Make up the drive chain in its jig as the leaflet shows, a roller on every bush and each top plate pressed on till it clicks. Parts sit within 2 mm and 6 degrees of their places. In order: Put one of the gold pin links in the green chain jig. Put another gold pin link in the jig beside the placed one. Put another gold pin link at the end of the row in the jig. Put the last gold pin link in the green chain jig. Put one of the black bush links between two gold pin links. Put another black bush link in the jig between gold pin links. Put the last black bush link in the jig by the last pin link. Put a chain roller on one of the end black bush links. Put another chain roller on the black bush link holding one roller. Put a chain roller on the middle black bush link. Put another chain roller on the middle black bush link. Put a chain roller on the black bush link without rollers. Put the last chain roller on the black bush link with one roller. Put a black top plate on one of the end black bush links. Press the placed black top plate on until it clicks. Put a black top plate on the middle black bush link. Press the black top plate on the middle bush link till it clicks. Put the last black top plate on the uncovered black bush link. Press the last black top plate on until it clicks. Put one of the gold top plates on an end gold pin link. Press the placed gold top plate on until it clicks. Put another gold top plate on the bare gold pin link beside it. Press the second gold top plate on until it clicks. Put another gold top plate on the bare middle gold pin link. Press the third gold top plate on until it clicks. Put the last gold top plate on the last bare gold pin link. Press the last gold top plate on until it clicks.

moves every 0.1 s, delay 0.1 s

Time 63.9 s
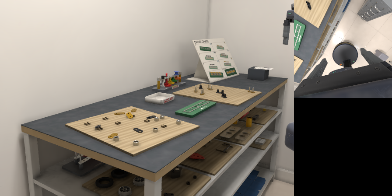C514 R655519553500600499597500522110e656440472

hold
B503498503
B511493510
R501500501 B522487521
B533482531
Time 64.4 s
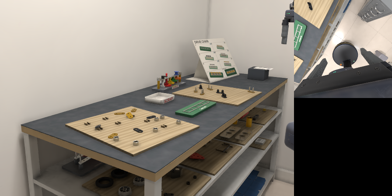C514 R653519555500600499597500524110e656440474

R501501502 B541477538
B548473545
B552471549
B555470552
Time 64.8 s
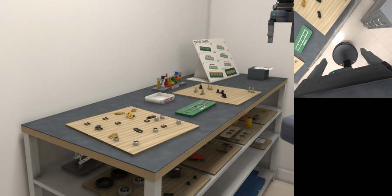C514 R645519575500600499593500536110e657440492

B556470552
B554471551
B548474545
B541476539
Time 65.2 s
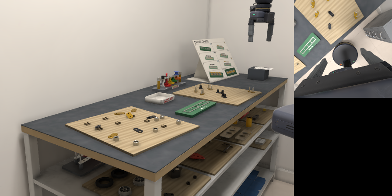C514 R630519598500600499587500550110e655440518

B532481530
B523487522
B512494512
hold
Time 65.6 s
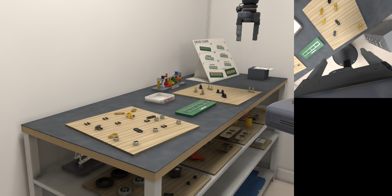C514 R621519609501600499582500557110e652440533

hold
hold
hold
hold
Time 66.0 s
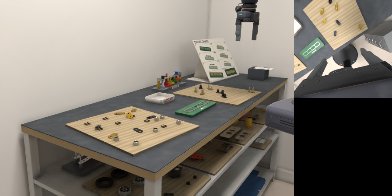C514 R620519608501600499582500557110e652440534

hold
R497504502500500500460
R492510504500499500460
R484520508500497500460
R478528511500494500460
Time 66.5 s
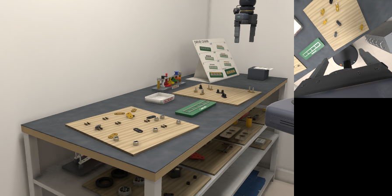C514 R618522610501600499581500558096e651440536

R474534514500491500460
R472536515501489501462
R471538515501488501500
R471537515500487500500
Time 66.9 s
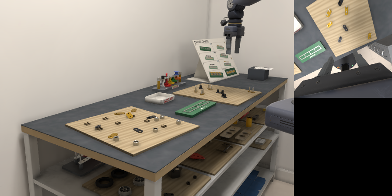C514 R604540616501600499571500571055e641446550

R471537515500487500500
R470537515501488501500
R471537515501488501500
R471536515501488501500
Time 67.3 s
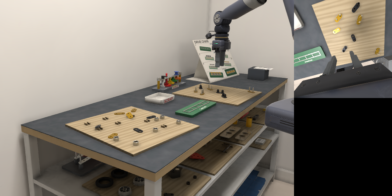C514 R592554622501600499558500582044e633453559

R472536515501488501500
R474534514501489501500
R477529512500492501500
R482523509500496500500
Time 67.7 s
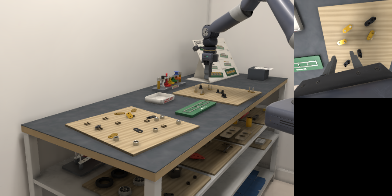C514 R580570628500600500543500590044e622465569

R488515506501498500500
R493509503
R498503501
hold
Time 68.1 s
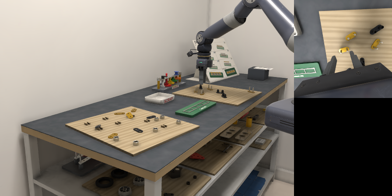C514 R575576630500600500540500592044e617472573

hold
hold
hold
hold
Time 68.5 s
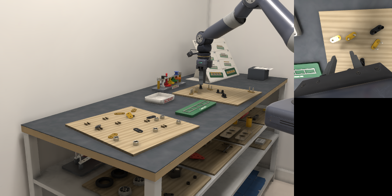C514 R575576630500600500540500591044e617472573

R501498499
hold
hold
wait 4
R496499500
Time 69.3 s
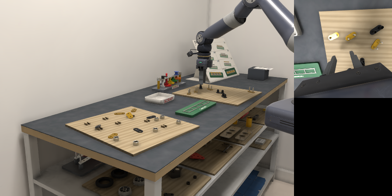C514 R575576630500600500540500591044e617472573

R490499501500499500500
R480499502500496500500
R472499503500494500500
R471499504500494500500
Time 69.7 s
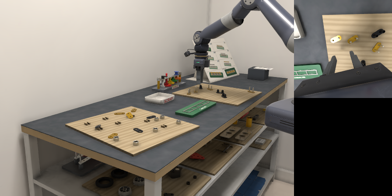C514 R570576631500600500538500593044e615474574

R475500503500494501500
R484500502500496501500
R491499501
R496499501
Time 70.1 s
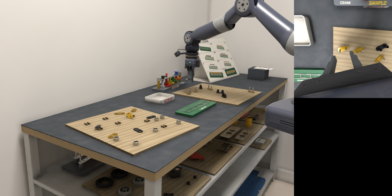C514 R559576632500600500530500595044e609481575

R499499500
hold
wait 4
R502504500
R503509500
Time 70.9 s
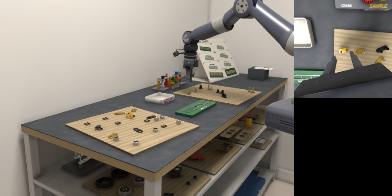C514 R558576632500600500530500595044e608482575

R504516500
R504520500500499500500
R503518500
R502514500
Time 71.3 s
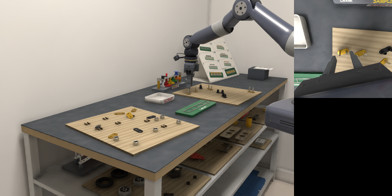C514 R559583633500600500530500596044e608485577

R501509500
R501505500
R501502499
hold
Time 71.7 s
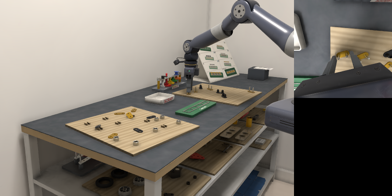C514 R559587633500600500529500596044e607487577

hold
R500499500500500500460
R500499500500500500460
R501499499500500500460
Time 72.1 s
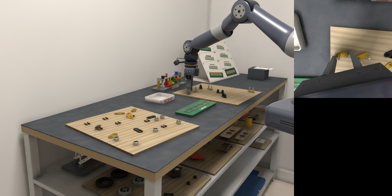C514 R559587633500600500530500596044e607487577

R501499499500500500465
R501499500
hold
hold
hold
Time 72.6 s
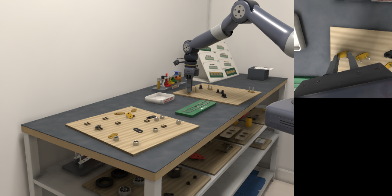C514 R559587633500600500529500596030e607487577

R501492499
R501484498
R500478492
R498476483500501501500
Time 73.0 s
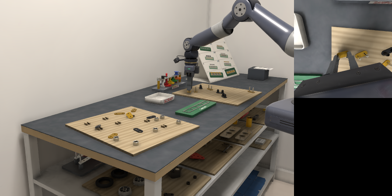C514 R559582631500600500530500596030e608483576

R495481468501503503500
R493488454502505504500
R492494447502506505500
R492497447501507505500
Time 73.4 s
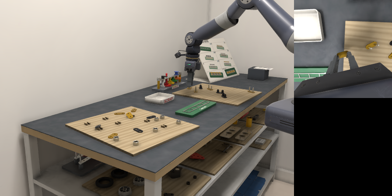C514 R557577616496600502535499594030e609473568

R492499446501507505500
R491499445502507506500
R492499446503506506500
R492498447503506505500
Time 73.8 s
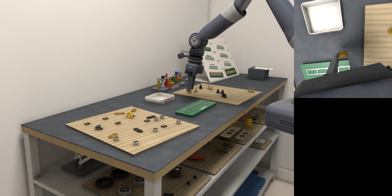C514 R554577593488599506545500590030e610462554

R492498446502507505500
R492499446502507505500
R492500447503506505500
R492501448503506505500
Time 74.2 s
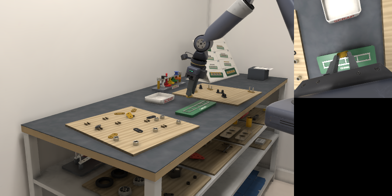C514 R551576569482598512553499585030e611455541

R494504456501504504500
R496508466500502502500
R498510480500501501500
R500509492
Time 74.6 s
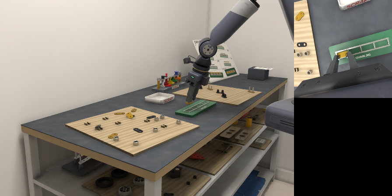C514 R549579552478596516558500582030e609454530

R501505498
R501502500
hold
hold
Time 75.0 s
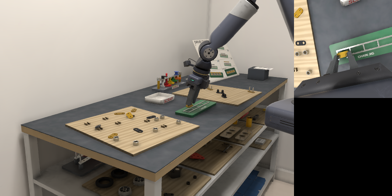C514 R549581551478596516558500582030e608455530

hold
hold
R501499501
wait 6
R502505501500501500500
R502509502501501500500
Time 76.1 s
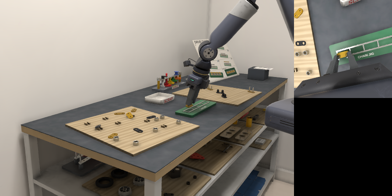C514 R549581551478596516558500582030e607455530

R501509502
R501506501
R501504500
R502503500499500499500
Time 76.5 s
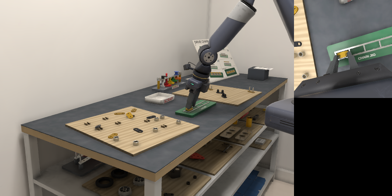C514 R549585552478596517559499581030e605457531

R502502501496500494500
R501501501491500489500
R500502501489500486500
R500502501489500486500
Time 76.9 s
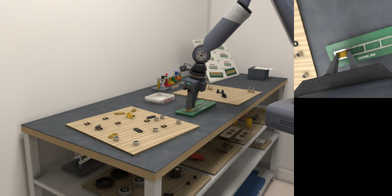C514 R549586552493600507559499581030e602460534

R501502501493500492500
hold
hold
hold
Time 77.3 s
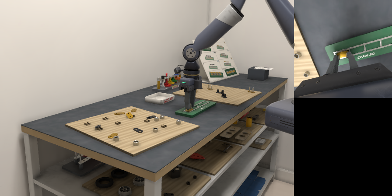C514 R548586552500600501559499581030e600463535

R501502500
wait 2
R501499500501500502500
R502496500503500504500
R502495500507500509500
R502495499509500512500
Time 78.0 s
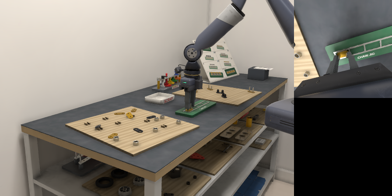C514 R549585552498600503559499581030e601461535

R502496499509500512500
R502497499508500511500
R502498499
hold
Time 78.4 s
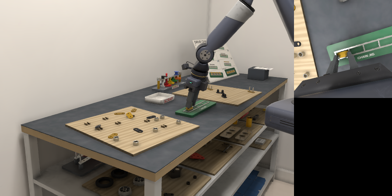C514 R549584552479596516559499581030e606457531

hold
hold
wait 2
R501502500500499501500
R500504500
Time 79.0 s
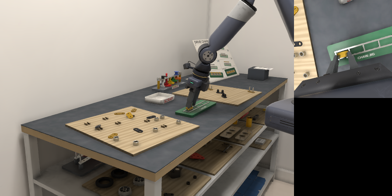C514 R549584552479596516559500581030e606457531

R500504500500499500500
R500503500499500499500
R501502501495500494500
R502501501491500488500
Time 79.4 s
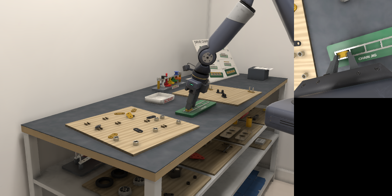C514 R549586552480597514558500582030e604458531

R500501501489500486500
R500502501490500487500
R500501500494500492500
R501501500498500497500
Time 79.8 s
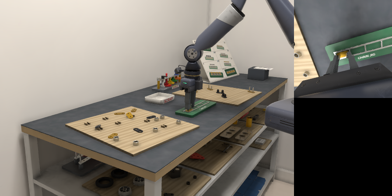C514 R548586552501600500558500582030e599463536

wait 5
R501499500
hold
hold
hold
R501499500500500500510
R501499500500500500506
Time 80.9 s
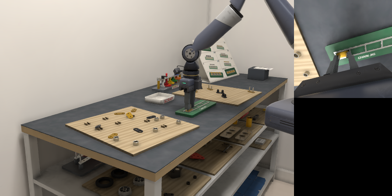C514 R548586552501600500558500582030e599463536

hold
hold
R501497500
R501491500
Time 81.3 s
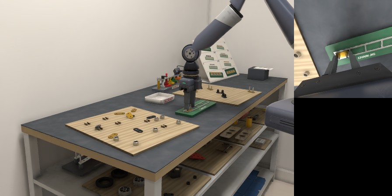C514 R548586552501600500558500582036e599463536

R502485503
R504482509
R507483519500498500507
R510487534500496500500
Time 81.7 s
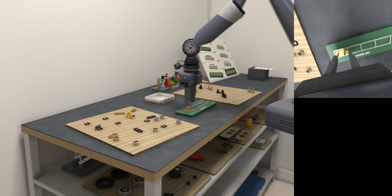C514 R549580555501600500557500582036e602460536

R513493546500494500500
R515497553500492500500
R515499553500491500500
R516500553501491500500
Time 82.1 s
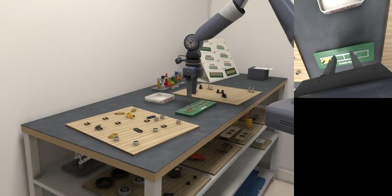C514 R554578578501600499547501588043e607461547

R516499553501491500500
R515499553501491500500
R515500553501491500500
R516500553501491500500
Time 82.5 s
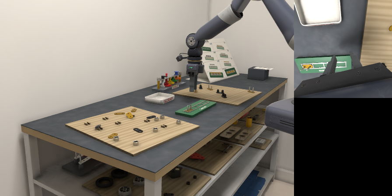C514 R559577598501600499536500593043e609464556

R516499553501491500500
R515499552501491500500
R515500552500491501500
R515500552500492501500
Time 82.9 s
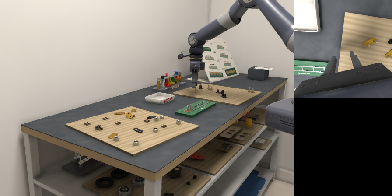C514 R564578622500600500523500597043e611472568

R515501549501493500500
R513503541501495500500
R509505530501497500500
R505507518
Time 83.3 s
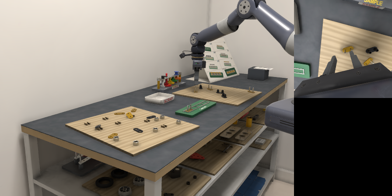C514 R569579642500600499514501599043e614482580

R503506508
R502503502
hold
hold
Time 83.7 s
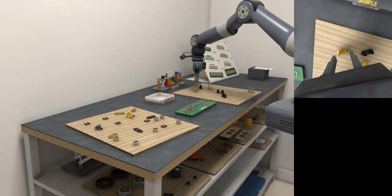C514 R570581645500600500513500599043e614487583

hold
hold
hold
R500499499
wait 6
R500504499
R500508499
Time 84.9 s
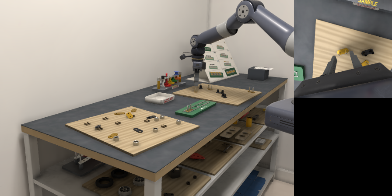C514 R570581645500600500513500599043e614487583

R500511499
R501512499500501500500
R501509499
R501505500
